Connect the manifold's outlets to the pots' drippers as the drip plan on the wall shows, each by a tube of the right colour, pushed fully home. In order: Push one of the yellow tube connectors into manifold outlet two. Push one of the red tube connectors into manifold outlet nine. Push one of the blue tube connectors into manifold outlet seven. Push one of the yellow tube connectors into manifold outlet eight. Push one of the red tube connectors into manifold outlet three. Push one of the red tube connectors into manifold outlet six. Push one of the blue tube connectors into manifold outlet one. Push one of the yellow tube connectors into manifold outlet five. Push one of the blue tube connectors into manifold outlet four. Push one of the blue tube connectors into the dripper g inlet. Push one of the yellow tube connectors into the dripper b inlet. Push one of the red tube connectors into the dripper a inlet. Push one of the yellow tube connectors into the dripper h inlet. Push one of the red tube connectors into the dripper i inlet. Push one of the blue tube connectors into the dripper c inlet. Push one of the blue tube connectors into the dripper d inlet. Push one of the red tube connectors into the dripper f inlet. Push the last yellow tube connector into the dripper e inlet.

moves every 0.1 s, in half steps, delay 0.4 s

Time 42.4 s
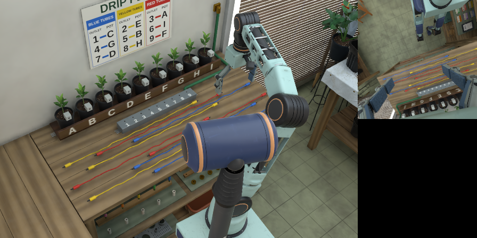C548 R557760524500600500413500450138e578705440

hold
B501498500
B503494502
B507489503
B511483505
B514478506
B516473507
B518469508
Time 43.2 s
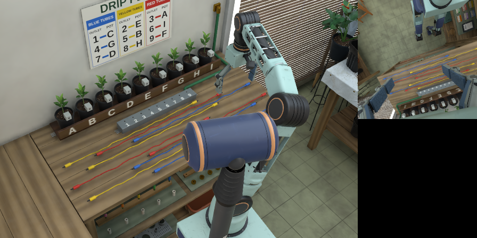C548 R558760526500600500414500449138e579705442

B520467509
B522465510
B522464510
B522465510
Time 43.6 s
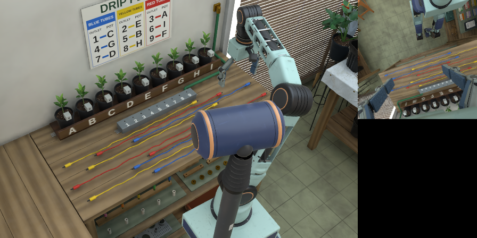C548 R562760538500600500415500448138e585705454

B522466509
B520468509
B518471508
B516474507
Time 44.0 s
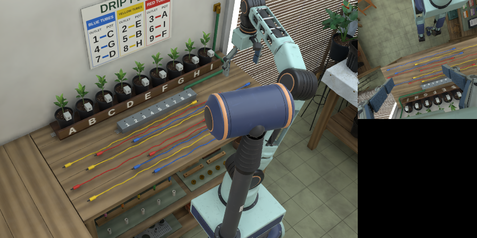C548 R566760552500600500416500446138e590705467

B512479505
B509484504
B506489503
hold
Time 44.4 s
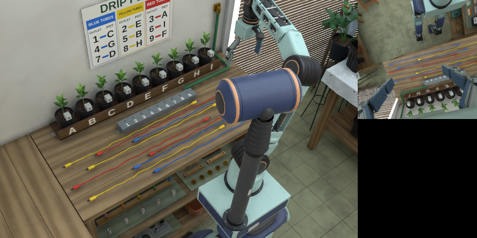C548 R570760566500600500418499443138e597705483

hold
hold
hold
hold
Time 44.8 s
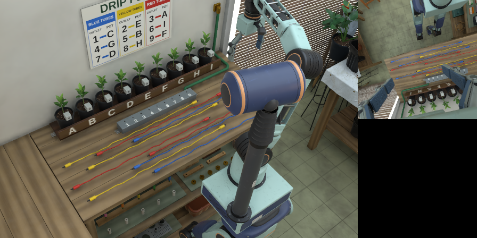C548 R572760573500600500418499442138e600705491

hold
R492494499502502500500
R478486500504504502500
R460476500508506503500
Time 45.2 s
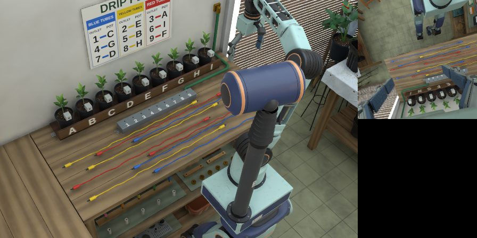C548 R571760573500600500418500442138e600705491

R442466500513508505500
R421456496515510509500
R399452494515512511500
R378454490515514511500e439484472
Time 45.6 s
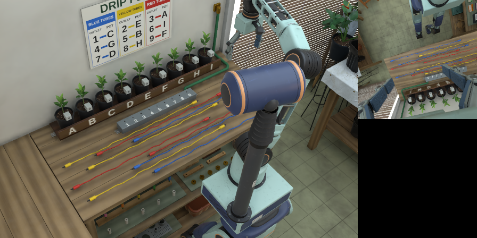C548 R568758573499600502417500444138e599704490

R360458484515514513500e427484469
R339466476514516517500e418488468
R320480471510516517500
R312500466506516518500
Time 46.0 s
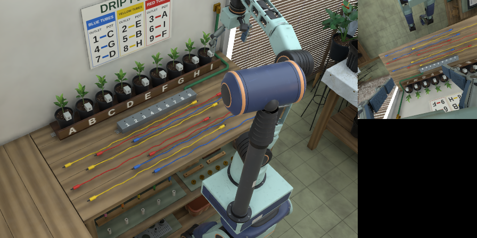C548 R546748571493599514412501453138e587700484

R297522458500516520500e406506487
R290546448494518523500e401514496
R292574446486520521500e398522506
R297598438478520522500e399530514
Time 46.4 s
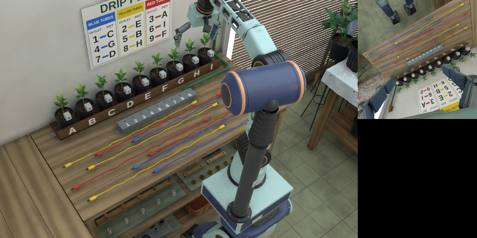C548 R509744565485596523407494464138e566699478

R311618434470524521500e402536522
R322634429464528522500e404544530
R340642429458532518500e415550536
R362642429453534517500e424556544
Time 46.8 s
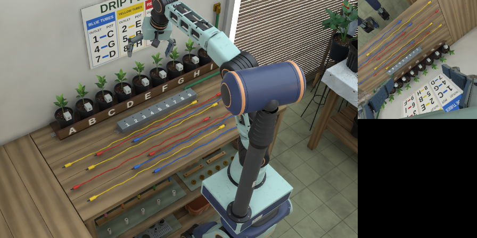C548 R470755555476595519405481477138e548702478

R377640430451536515500e432558549
R395628434449538513500e443558550
R412616438449540509500e451558551
R422606443448540507500e459560552
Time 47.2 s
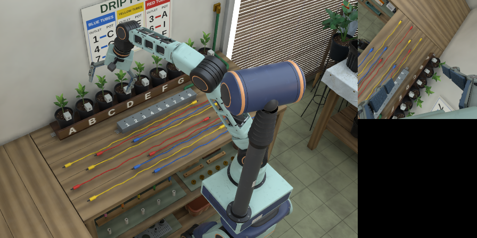C548 R429789538465594495407466512138e522716487

R437588452452538505500e468554547
R450570461456534502500e478548542
R459554470462530502500e484542540
R466546479466526501500e491538533
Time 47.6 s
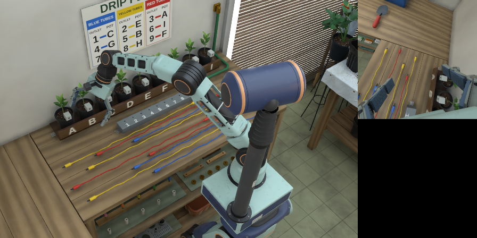C548 R411812526457587474416472546138e512726495

R474534484472522501500e493530527
R483520490482516502500e498516516
R491510493490508501500
hold
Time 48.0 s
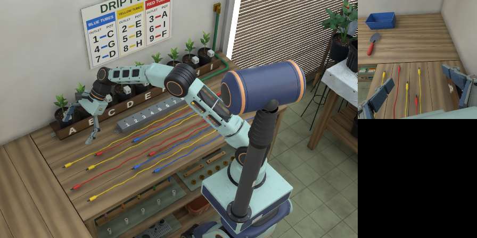C548 R399829518448575459433493574138e505740506

hold
hold
hold
R496512500500502500460
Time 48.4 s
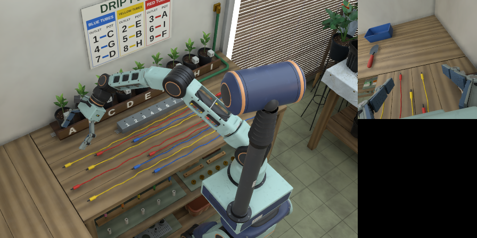C548 R397832516445571456438500579138e504743509

R494524499500502500460
R487542495500500500460
R483558496500500500460
R481568494500500500460
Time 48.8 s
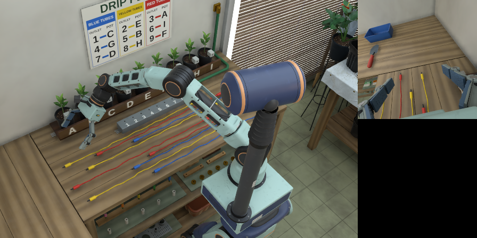C548 R397832516444571457439500579137e504743509

R481570494500500502460
R481568494500502502460
R481568496500502502460
R485558495500500500469
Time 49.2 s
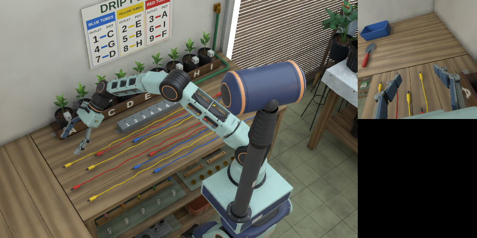C548 R393844515445571456438500579086e500751510

R490544497
R494526499
R498512498
hold
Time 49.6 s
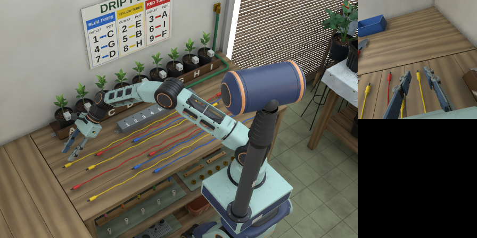C548 R390857514444570456439500579035e497760512

hold
hold
R504506498500502500500
R506514495500504500500
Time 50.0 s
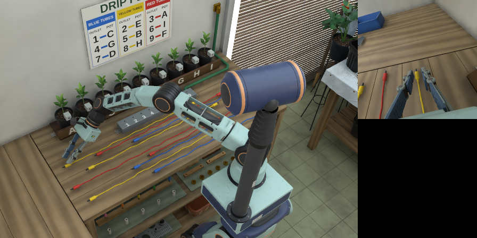C548 R389862514444571456439500579026e495766512

R505524493500506500500
R506530495
R504530498500502500500
R502522500
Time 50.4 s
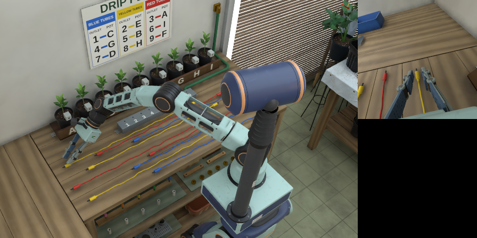C548 R390863513443571457440500580026e496765512

R500512500
hold
hold
R500510500502500500474
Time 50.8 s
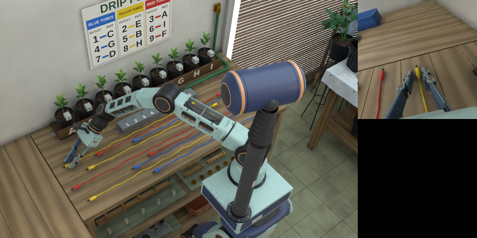C548 R390868512442570458441500581026e495767513

hold
hold
hold
hold
hold
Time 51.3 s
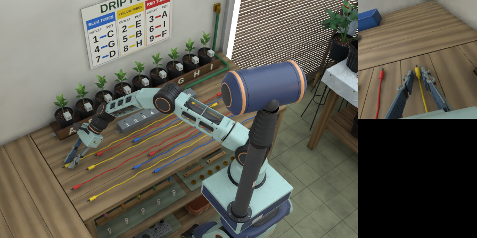C548 R390868512442570458441500581024e495767513

hold
hold
R498500504
R500490504
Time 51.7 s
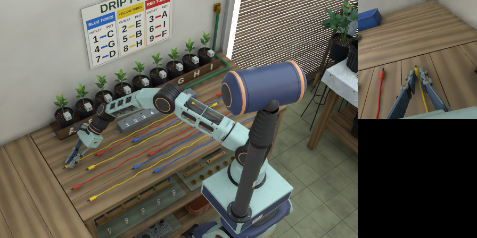C548 R390868512442570458441500581012e495767513

R509472507
R521454512
R541454528498500500500
R560464540
R576480555
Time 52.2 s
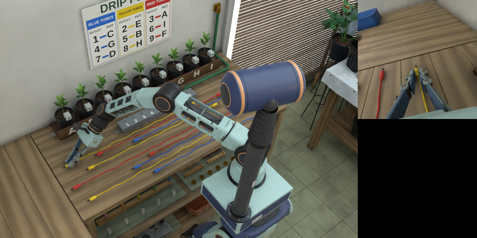C548 R391867512442571459441499581012e496766513

R584490560
R589498564e542472534
R588498562
R586498560
